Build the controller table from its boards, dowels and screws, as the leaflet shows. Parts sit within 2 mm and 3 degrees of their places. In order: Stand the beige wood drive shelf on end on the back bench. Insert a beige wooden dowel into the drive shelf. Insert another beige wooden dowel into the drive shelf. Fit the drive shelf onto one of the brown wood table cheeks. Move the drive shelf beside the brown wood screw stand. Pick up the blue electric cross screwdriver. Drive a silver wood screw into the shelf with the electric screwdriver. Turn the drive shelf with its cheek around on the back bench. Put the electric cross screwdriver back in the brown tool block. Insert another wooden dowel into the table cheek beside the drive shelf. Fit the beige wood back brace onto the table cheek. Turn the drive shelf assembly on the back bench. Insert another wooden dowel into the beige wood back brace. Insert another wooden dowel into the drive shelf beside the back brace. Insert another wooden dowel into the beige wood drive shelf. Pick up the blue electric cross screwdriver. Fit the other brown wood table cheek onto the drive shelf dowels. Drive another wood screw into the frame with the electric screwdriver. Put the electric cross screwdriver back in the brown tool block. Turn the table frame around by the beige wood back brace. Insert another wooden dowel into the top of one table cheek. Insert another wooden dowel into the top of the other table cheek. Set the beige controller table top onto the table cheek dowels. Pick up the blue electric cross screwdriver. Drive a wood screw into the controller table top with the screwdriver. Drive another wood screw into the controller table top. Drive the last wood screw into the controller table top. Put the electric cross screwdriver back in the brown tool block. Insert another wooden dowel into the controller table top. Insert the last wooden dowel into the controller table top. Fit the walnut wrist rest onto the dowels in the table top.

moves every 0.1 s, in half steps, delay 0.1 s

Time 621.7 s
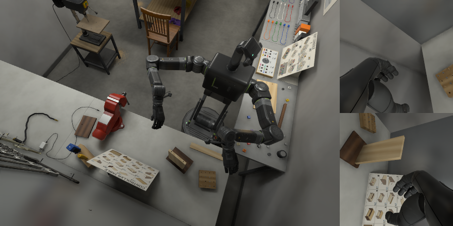C566 R474761354450582471550500413044t515517624i521576625m504576625r487577621l473578610e469743459 L580756287526596491501509600066t515494624i521412626m504413625r487413622l472410609e642737324

hold
hold
hold
Lt500501500i500499500
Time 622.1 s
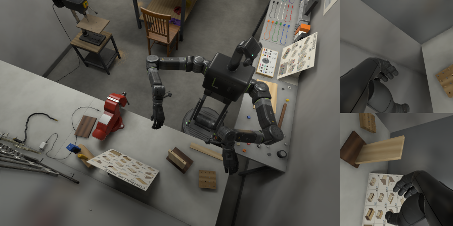C566 R473761353450582471550500413044t515517624i521576625m504576625r487577621l473578610e469743459 L580756287526596491501509600066t515494624i521412626m504413625r487413622l472410609e642737324

Lt500504500i499495500m500509498r500505499l500501500
Lt500510500i497489500m501531483r501524491l502515502
Lt500515500i495485499m502538464r502543470l506541491
Lt501514499i496488498m502529455r502538453l507549466
Lr502519457l504530454
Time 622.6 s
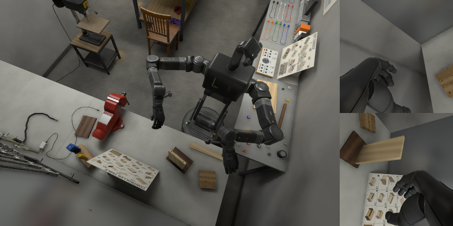C566 R473761353450582471550500413044t515517624i521576625m504576625r487577621l473578610e469743459 L580756287526596491501509600066t515504624i518400625m505444606r488441610l475431610e642737324

Lr501504476l501507464
Lt500501500m500501496l500499486
Lr500500498l500499495
L501502501499502501500t499491501i499505501r500500499l500500497
